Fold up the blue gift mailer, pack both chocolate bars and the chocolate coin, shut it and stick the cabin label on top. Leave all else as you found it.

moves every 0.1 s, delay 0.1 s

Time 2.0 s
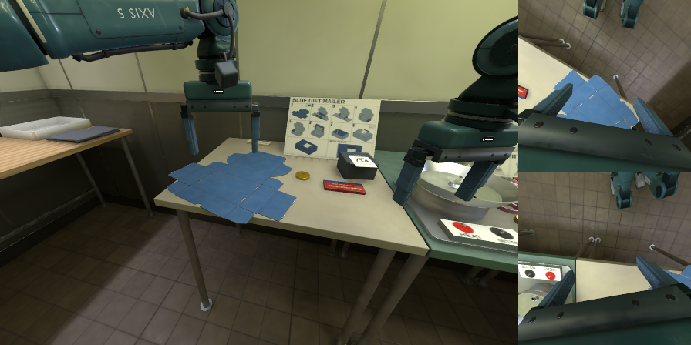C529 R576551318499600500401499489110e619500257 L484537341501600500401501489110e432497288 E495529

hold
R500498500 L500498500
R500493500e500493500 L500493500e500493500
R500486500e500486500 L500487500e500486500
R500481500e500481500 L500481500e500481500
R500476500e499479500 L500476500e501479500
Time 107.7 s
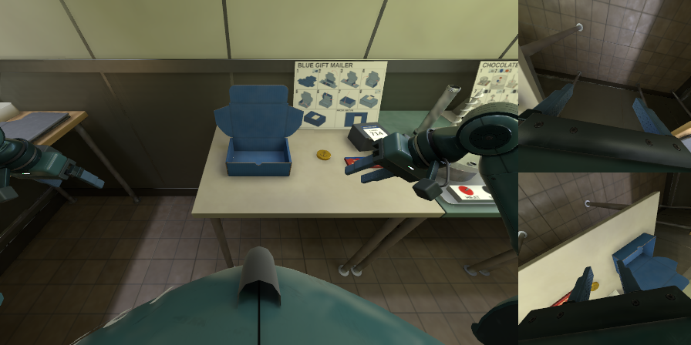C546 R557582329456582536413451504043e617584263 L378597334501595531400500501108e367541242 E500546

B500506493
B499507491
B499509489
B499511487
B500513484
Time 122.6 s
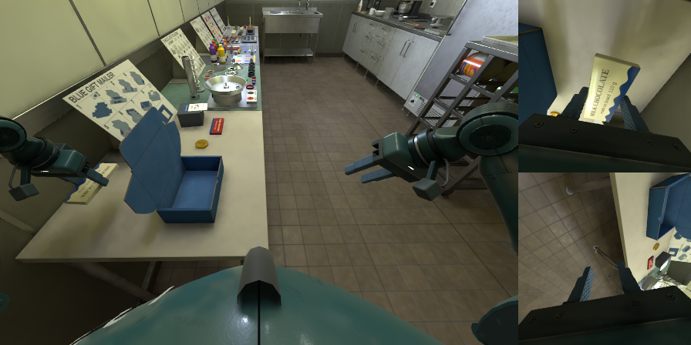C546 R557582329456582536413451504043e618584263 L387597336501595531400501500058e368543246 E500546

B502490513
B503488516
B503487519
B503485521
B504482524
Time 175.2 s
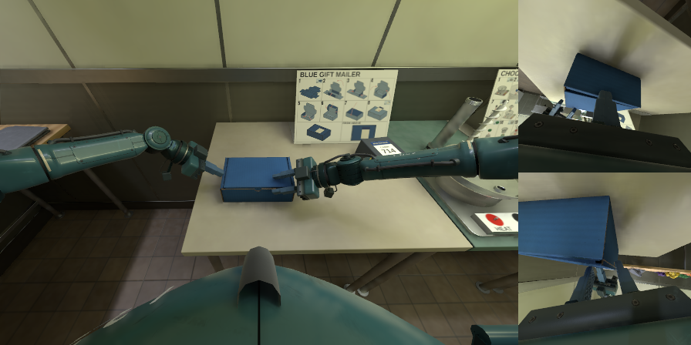C546 R511612346416551520496531405039e607540299 L469612361567572517474501597000e391551292 E500546

R500507501
R500508501
R500508501
R500508501
R500501501500500500500
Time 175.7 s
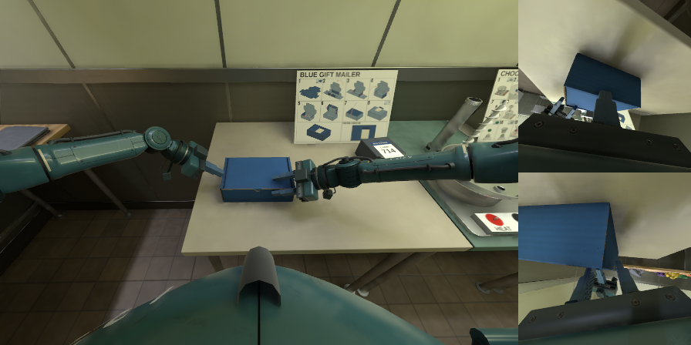C546 R511613346416550520496532405039e607542299 L469612361567572518474501597000e391551292 E500546

hold
hold
hold
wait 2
R502499500499500500500 L499506500499499502500
R514484496498501500500 L496491500497496503500
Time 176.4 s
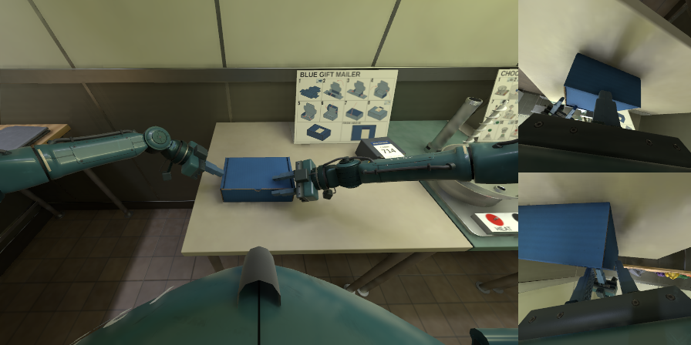C546 R512613346416550520496531405039e608542299 L469612361566573517474501596000e391551292 E500546

R526470492497503502500 L495476501496491504510
R533471494495507509500 L499471504494484505507
R536482499492512515500 L502480505492479507500e504469507
R536494504490514518500 L504489506490477508500e511470511
R533499506490515519500 L505492506490477507505e515471512
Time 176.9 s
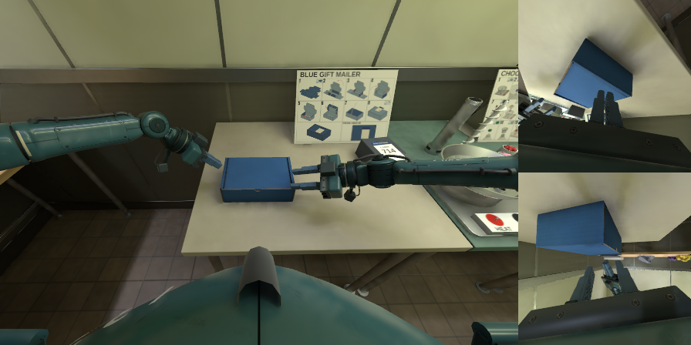C546 R528603344412537529476517404039e622541283 L469602362552582525446509584004e392538294 E500546

R532501507490516519500 L505493505490476507500e517475512
R533501507490516519497 L505493505490476507503e519479512
R534500508490516520500 L505493506490476507500e522480513
R533500508490515519500 L504495505490477508500e525480513
R532500507490515519500 L505494505490477508500
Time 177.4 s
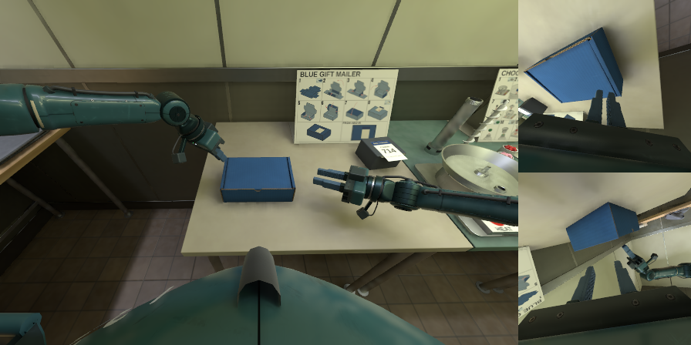C546 R546602348414514550449485415036e628551271 L472598365530592527415513551009e403526301 E500546

R532501507490516519500 L505494506491476507505
R532501507490516519500 L505494506491476507500
R532500507490515519500 L505494505490477507500
R532500507490515519500 L505494505490477507500
R532501507490516519497 L505494505491478507500e532494509
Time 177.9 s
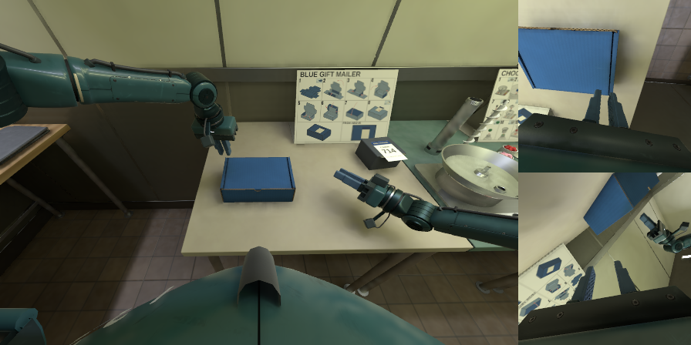C546 R563602352430498572439450439036e631555263 L474594368507598517400506508014e419521307 E500546

R532501507489516519500 L503496503495487505500
R532500506489516519500 L501499501498496502503
R531499506490516519500
R531500507490515519500
R532501507490515519500
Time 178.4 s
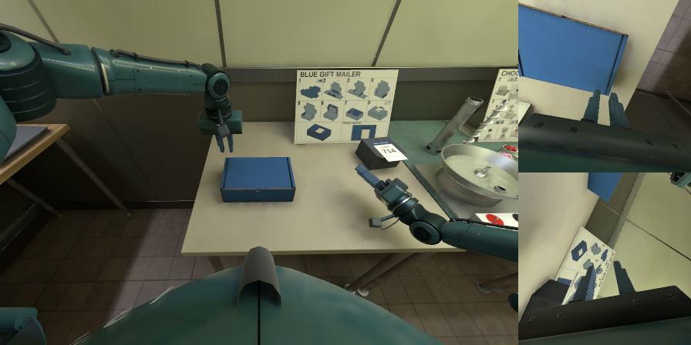C546 R580602356456494590448420469033e632555258 L475593369502599512400502496017e425520309 E500546

R533501507490516518500
R532500507490516519500
R532500507489516519497
R533500507489515519500
R534502508490515519500e502492498
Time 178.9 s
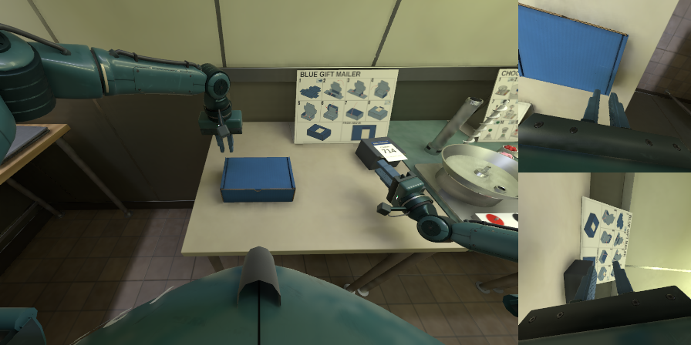C546 R598603360484503599475403499030e634552255 L475593369502599513400502496017e424520309 E500546

R540505512491515518500
R546510516491513515500
R550517520494509509500
R546521521498504504500
R528515513
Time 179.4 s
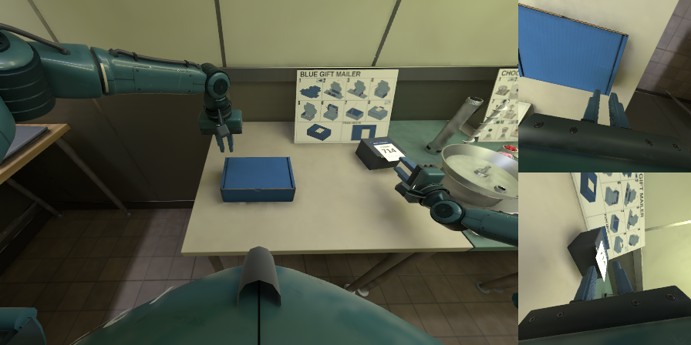C546 R621609370502514599499401514030e633553258 L475593369502599513400502496017e424519309 E500546

R510506504
hold
hold
R498502513
R496503524500499500500
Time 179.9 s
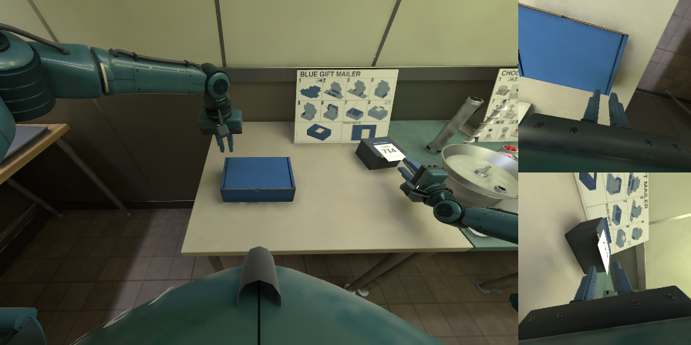C546 R624611373502514599499401514030e632555261 L475593369502599513400502496017e424520309 E500546

R496503524
R499502517
R500501509
hold
hold
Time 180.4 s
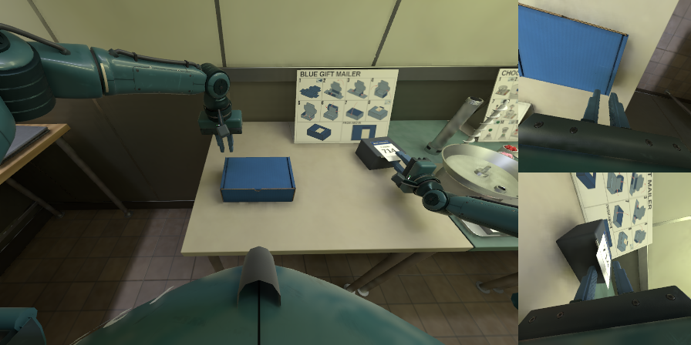C546 R623612380501514599498401514030e629558266 L475593369502599513400502496017e424520309 E500546

R500500499500500500470
hold
hold
hold
hold
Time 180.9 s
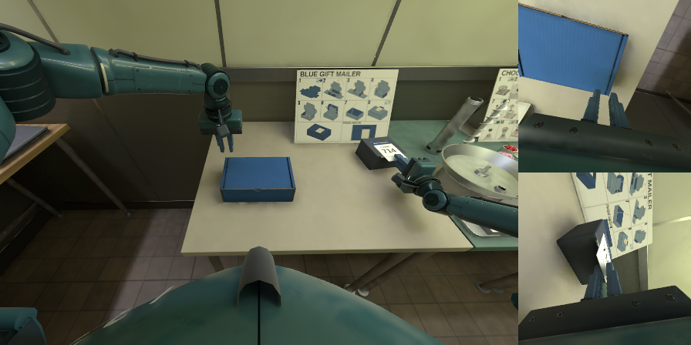C546 R623611380501514599498401514002e629558266 L475593369502599513400502496017e424520309 E500546

R500501500499500500500
hold
hold
R501501494
R502496487
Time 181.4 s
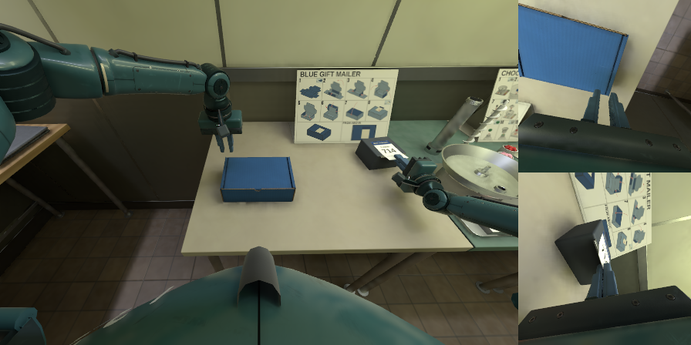C546 R623611380501514599499401514000e629558265 L475593368502599513400502496017e424520309 E500546

R503487480
R500477478
R489478482
R475483485500501500500
R460489488500502500500
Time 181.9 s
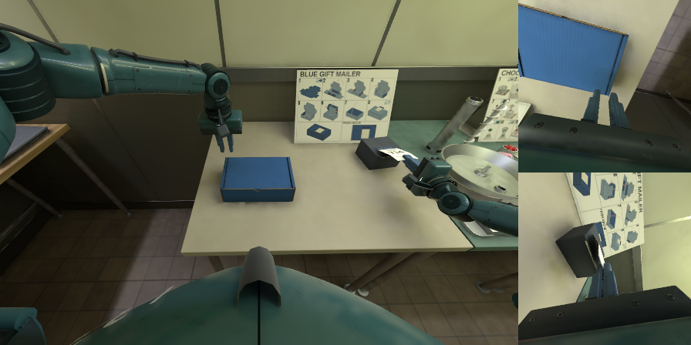C546 R618602370502515599499401515000e634551256 L475593369502599513400502496017e424520309 E500546

R449493489500502500500e499499505
R442495489500502500500e496503513
R441496489500503500500e494507518
R441497489500503500500
R440496490500502499500
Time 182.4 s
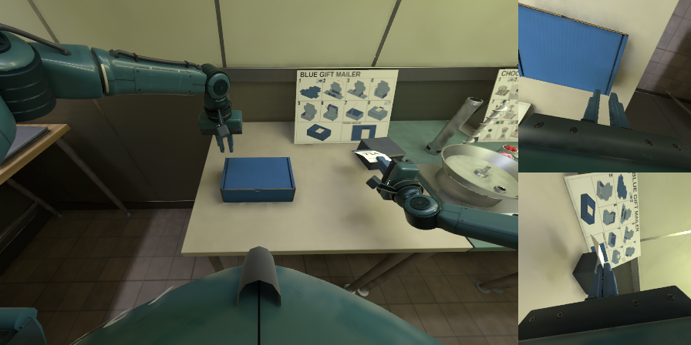C546 R588599363506515599500401515000e631554262 L475593369502599513400502496017e424520309 E500546

R441496490500502499500
R441496489501503500500
R440496489501503500500e474523537
R441495489500503500500e468522539 L501501501
R440495490500503500500e462524539 L508503502
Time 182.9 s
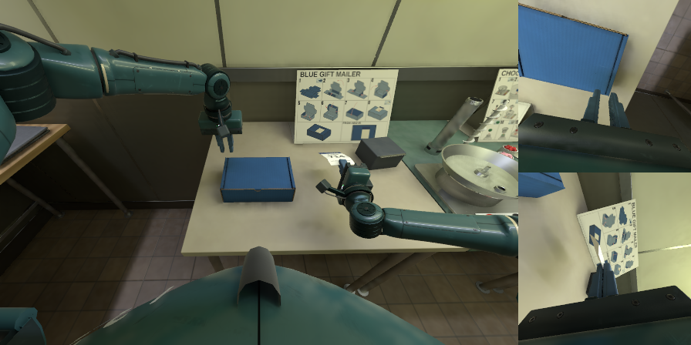C546 R557597357511514598499401514000e619565280 L475593369502599513400502496017e425520309 E500546

R441497490e456525536 L516505503
R440498492500502500500e451534527 L520506503
R440499495e447545514 L519506503
R439503497e443551502 L519506503
R441504499e441548493 L519506503
